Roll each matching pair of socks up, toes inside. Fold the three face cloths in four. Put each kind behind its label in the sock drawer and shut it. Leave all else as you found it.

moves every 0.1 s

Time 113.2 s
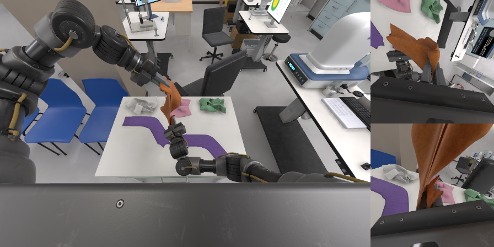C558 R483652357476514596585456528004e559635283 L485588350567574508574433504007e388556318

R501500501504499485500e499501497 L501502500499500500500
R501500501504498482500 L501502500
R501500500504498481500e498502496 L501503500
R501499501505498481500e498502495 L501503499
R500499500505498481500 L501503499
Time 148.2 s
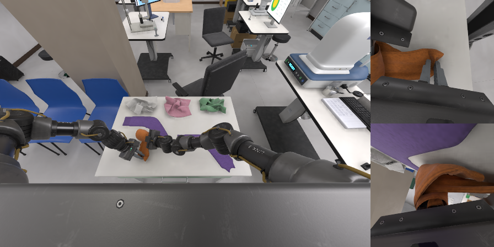C558 R434678340418539542482553417004e541614305 L439688308543589487471501404008e370580296

L500502499
hold
hold
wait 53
L497498500
L493496500500501500500
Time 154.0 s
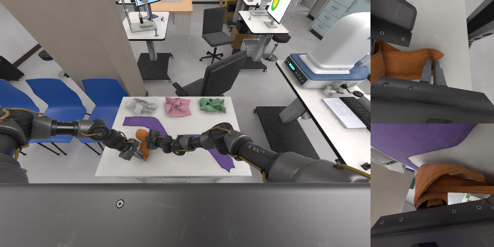C558 R434678340418538542482553417004e541614305 L438687308543589487471500404007e370580296

L488491502500502500495
L485487503500503500500
L485484506
L486484506500502501500
L488484508500503501500
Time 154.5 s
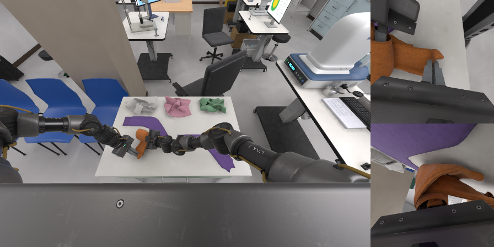C558 R434678340418538542482553417004e542614305 L431680310542590485467500406004e366574294

L490485509500503500500
L492486510499503500500
L494485510499503501500
L495485511499504502500
L496484512498504502500
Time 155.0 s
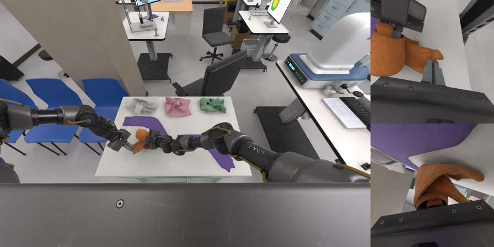C558 R434678340418539542482553417004e542614305 L428674314540590483462499407004e366569296

L497485514497504502500
L497485516497504502500
L497486517497504502500
L497487517497504502500e513489517
L498490517497503503500e515488517
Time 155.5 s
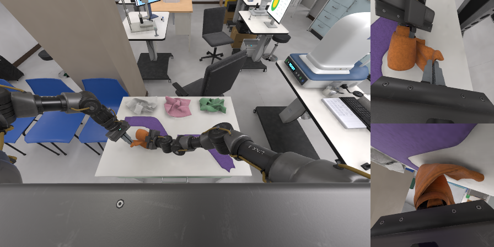C558 R434678339418539542482553417004e542614305 L426667322536590476456493410004e370563302

L499492516496502503500
L502493517495501504500
L503494518495501504500
L505495519495501504500
L507496518495500504500
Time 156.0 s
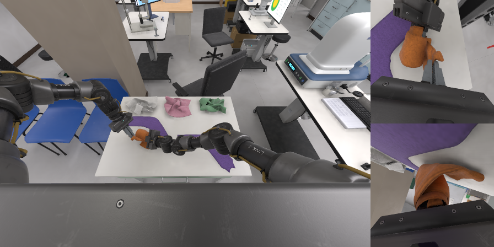C558 R434678340418539542482553417004e542614305 L427663332530590467455482412004e380561312

L507497515495500503500
L505499511496500503500
L503499506
L501500502
hold
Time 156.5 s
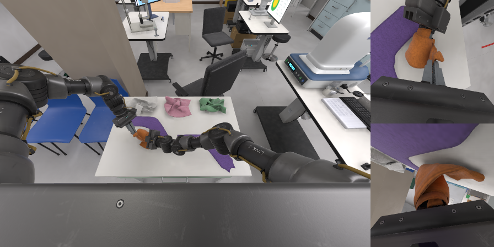C558 R434678340418538542482553417004e541614305 L428663336527589463456477413004e388561317

L500500500
hold
L501499502
L503499504499500501500
L505500507497500502500
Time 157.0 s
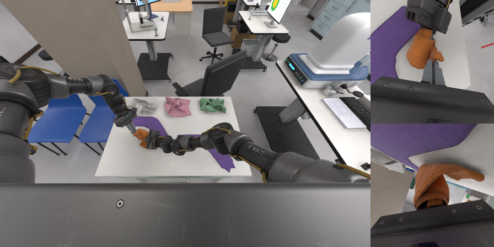C558 R434678340418539542482553417004e542614305 L429663337526589462456476413004e389561318

L508502510495501503500
L510503512494501503500
L510504512494500503500
L510505510495500503500
L509506509495500503500
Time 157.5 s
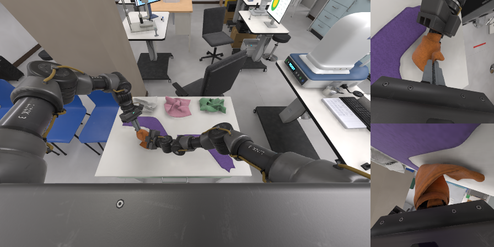C558 R434678340418539542482553417004e541614305 L433664342523586454457467416004e404564325

L509507508495500503500
L509509508494500504500
L509509507495500503500
L508508506497500502500
L505506504498500501500
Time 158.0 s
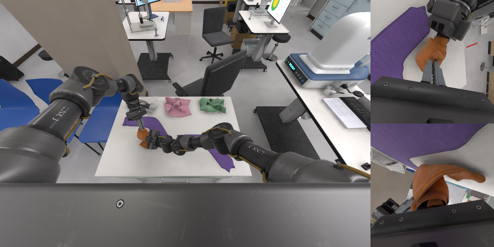C558 R434678340418539542482553417004e541614305 L437669345518582446459457420004e422571329

L503503502
hold
L501501500501500500500
hold
hold
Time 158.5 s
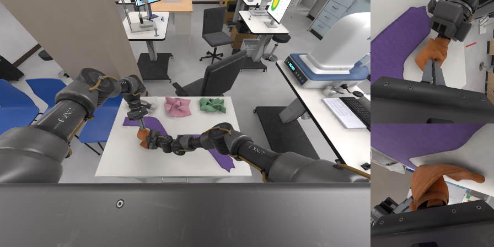C558 R434678340418539542482553417004e542614305 L438669345517582445459456420004e426573329

L500500501
hold
L500501501501500500511
L502501504501499499500
L503502507502499499526
L501501506504499498500
L497498503507500497518
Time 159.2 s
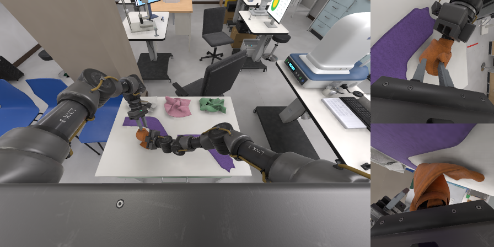C558 R434678339418539542482553417004e541614305 L438669347519583448459458419030e426573329

L491492501509500496500
L487489500510500495511
L485490500511500495500
L485493499511500496513
L487497497510500496500
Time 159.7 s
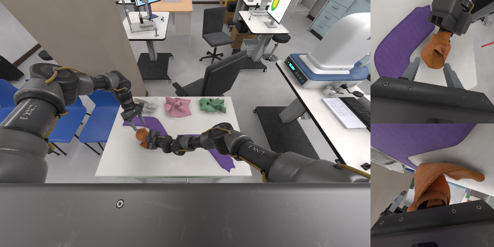C558 R434678340418539542482553417004e542614305 L433666348525589462456476413065e402565324

L489502495510500495513
L489506493510500495500
L490507491510500495506
L492508492509500496500
L494507494507500497500
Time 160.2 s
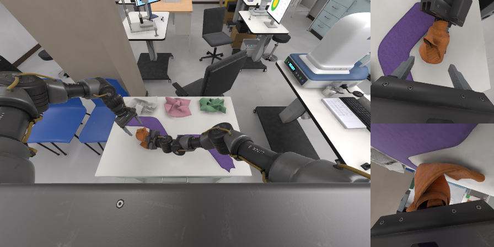C558 R434678340418539542482553417004e542614305 L428668345531592476455492411084e385565314

L497504496
hold
hold
hold
hold
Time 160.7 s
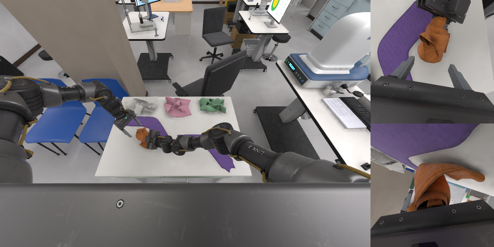C558 R434678339418539542482553417004e541614305 L426669343532593480455497411084e382566312

L502503499
L504506499501500500503
L507511498
L508513497502501499504
L509515496
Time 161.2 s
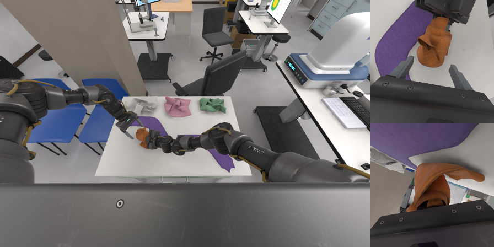C558 R434678339418539542482553417004e541614305 L429674342533593482454499411088e383569312

L508515496
L508516497501500500500
L507516496
L507516497
L506516496
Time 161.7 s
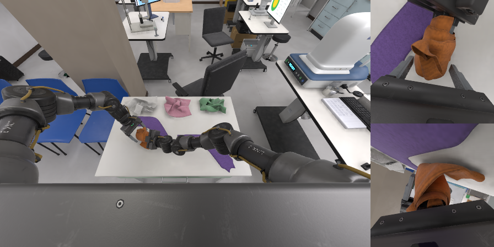C558 R434678340418539542482553417004e542614305 L433682341533593483454500411088e385574313

L505513497
L504510497
L502505499
hold
hold
hold
L500500500500500500495
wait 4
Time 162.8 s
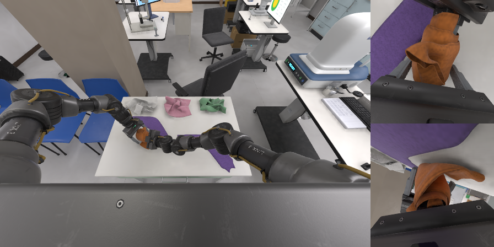C558 R434678340418539542482553417004e542614305 L434685340533593483454500411088e387578313

hold
hold
L500500500500500500495
hold
L500499499500500500495
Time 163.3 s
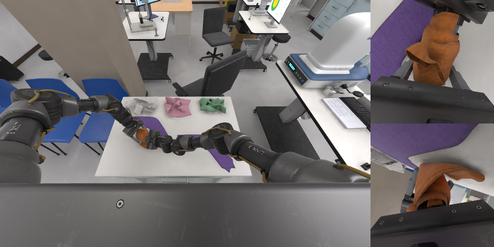C558 R434678340418539542482553417004e542614305 L434685340533593483454500411078e387578313

L501499499
L500499500500500500495
L500500500
L500500500500500500495
hold
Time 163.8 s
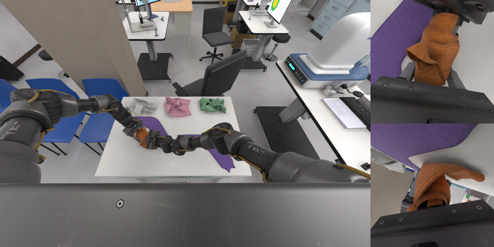C558 R434678339418539542482553417004e542614305 L434685340533593483454500411063e387577313

L500500500500500500495
hold
L500500500500500500495
hold
L501500500500500500495
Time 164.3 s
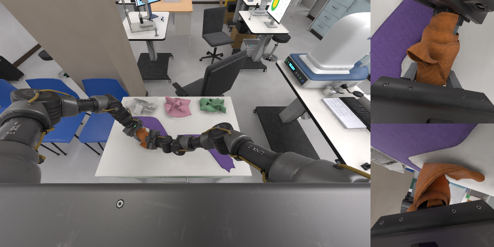C558 R434678340418539542482553417004e542614305 L434685340533593483454500411054e387578313

hold
L500500500500500500495
hold
L500499500500500500495
hold
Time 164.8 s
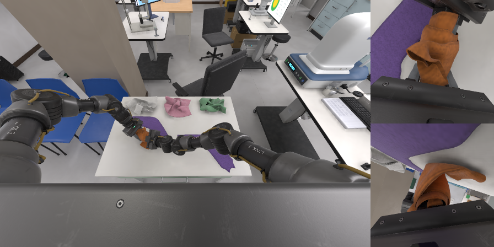C558 R434678340418539542482553417004e542614305 L434685340533593483454500411041e387578313

L501499500500500500495
hold
hold
hold
L500500500500500500495
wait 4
L501499500500499500505
hold
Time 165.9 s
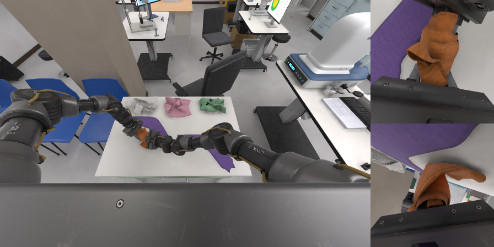C558 R434678340418538542482553417003e542614305 L434685340533593483454500411039e387578313

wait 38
R500500500500500500509
hold
hold
R499500499 L500500500500500500505
hold
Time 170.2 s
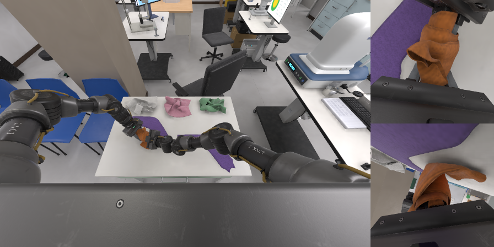C558 R434678340418538542482553417006e542614305 L434685340533593483455500411040e387578312

hold
L501499500
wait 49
R500500499
R501499499
R503499498
R504498497
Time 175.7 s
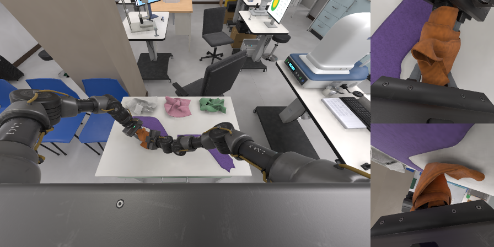C558 R435677339418538542482553417009e543614306 L434685340533593483455500411038e387578312

R505498497 L501499500500500500505
R505497498 L501500500500500500505
R505497498 L500500500500500500505
R505497498 L500500500500500500505
R506498498 L499500500500500500505
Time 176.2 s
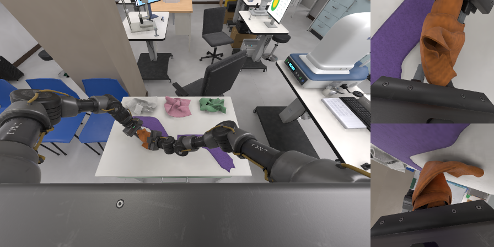C558 R437676338418538542482553417010e546613307 L434685340533593483454500411026e387578312

R506498498 L500500500500500500505
R505498498 L500500499500500500505
R503498498 L500500499500500500505
L500500500500500500505
L500500500500500500505
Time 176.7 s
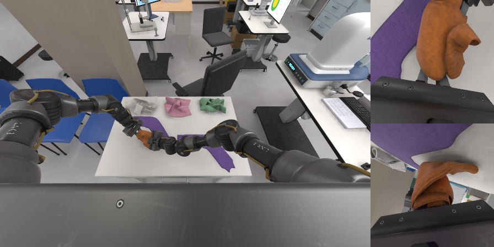C558 R439676337418538542482553417011e548613309 L434685340534593483454500411016e387578312

L500500500500500500505
L500500500500500500505
L500500500500500500505
L500499499500500500505
L500499499500500500505
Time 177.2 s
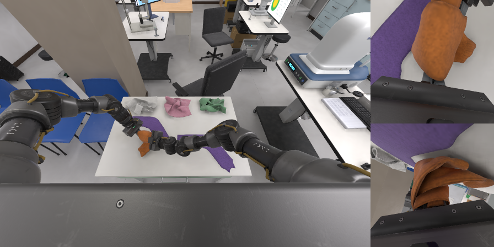C558 R439676337418538542482553417012e548613308 L434685340534593483454500411003e387578312

L500500500500500500505
hold
L500500500500500500505
hold
R501499500500500500503 L500498500500500500513
R501499500501499500503 L498493501
R501500500501499499505 L496487503500500500524
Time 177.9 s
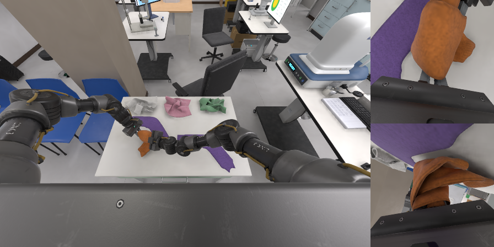C558 R439675337418538542482553417014e548613309 L434684340534593483454500411015e386577312

R500500500502499498500 L494479504
R500500499503499498504 L493474505500500500513e492479501
R500500499503498498500 L493473505
R500500499503498498504 L494476504499500500510
R500499500503498498500 L497482502498500500500
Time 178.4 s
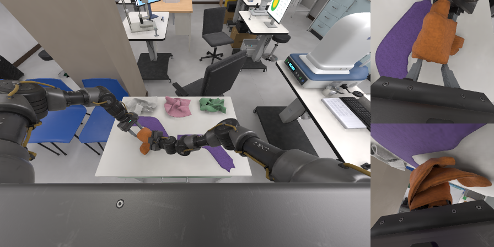C558 R439676337418539542486557419021e548612309 L431674342533593483455500411047e382569312

R500500500504498498500 L499488501497501500503
R500500500504498498500 L500493499493502499500
R500500500505498498500 L501495498490502498503
R500499500505498497500 L503495497488502498500
R500500499506497497500 L503495497488502499503
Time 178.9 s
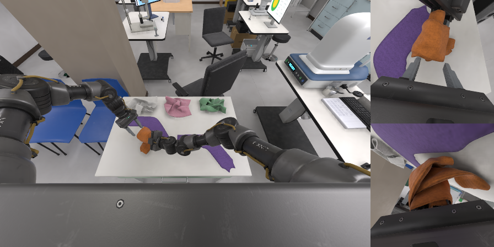C558 R439676337418539542491564423021e547611310 L430669342535589471452490413057e387567316

R499500498505497497500 L504495497488502498500
R499501497505497497500 L505496497488502498503
R499500497505498497500 L507497496487502498500
R499500497506497497500 L508497496487502498504
R499500498506497498500 L509496496488502498500
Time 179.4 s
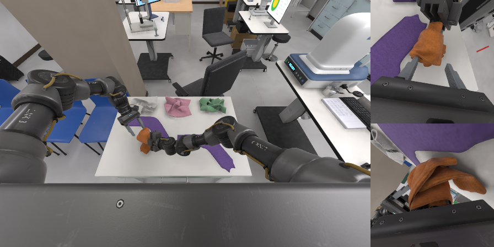C558 R438676336418539542498571429021e546610310 L433667340537579452449474418067e402570323

R499500498505497498500 L510496495488502499503
R498500497505498497500 L512497495488502499500
R498500497505498497500 L513497495489502498503
R498501496506498497500 L513497496491501498500e526505505
R499501496505498497500 L508498497494501499500e511499502
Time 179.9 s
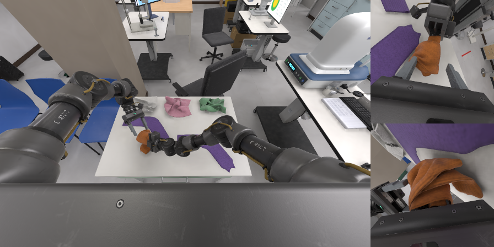C558 R437676334418539542504577436021e544609310 L439665338538568437445461426073e420575328

R499500497503498498500 Le502497501
hold
R500500500 L500500499
hold
hold
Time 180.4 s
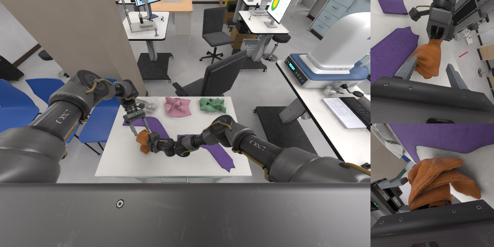C558 R437676334418539541506578438021e543608311 L440665338537566435445459427073e421574328

R500500500500500500488
hold
hold
hold
hold
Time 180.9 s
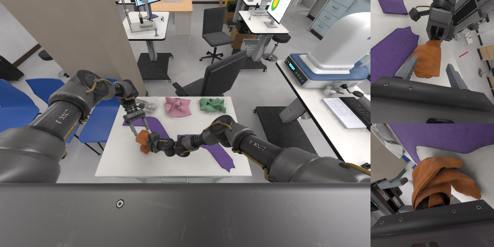C558 R437676334418539541506578438008e543608311 L439665338537566435445459427073e421574328

R500500499500500500497
hold
R500500500500500500505
hold
hold
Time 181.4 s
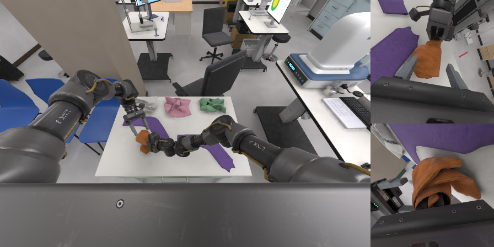C558 R437676334418539541506578438007e543608311 L439665338537566435445459427073e421574328

hold
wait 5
L502501498
L504503495
L507506491499500500500
L508508489
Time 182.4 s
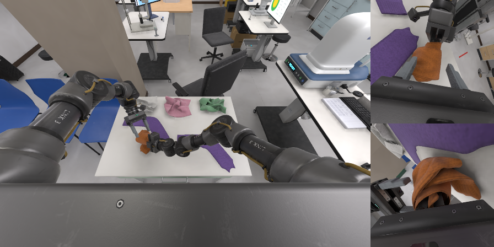C558 R437676334418539541506578438007e543608311 L441667335537566434445459427073e420574328

L510509488499501500500
L510508488499501499500
L510508488
L509509488499500500497
L510509488498500500500
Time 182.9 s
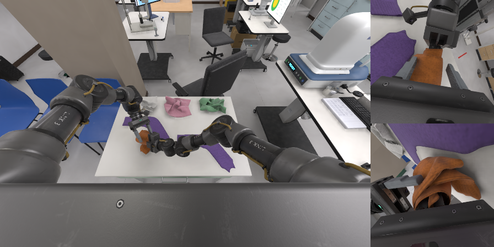C558 R437676334418539541506578438007e543608311 L446671330537565433444458428073e419577327

L510508488
L508507490
L505505493
L503502496
hold
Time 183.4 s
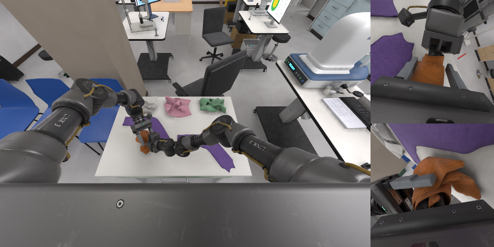C558 R437676334418539541506578438007e543608311 L449674326537563432444457429070e419580326

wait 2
L500500500
L500500500499501500497
L500500500499501500496
L501500500500500500500
hold
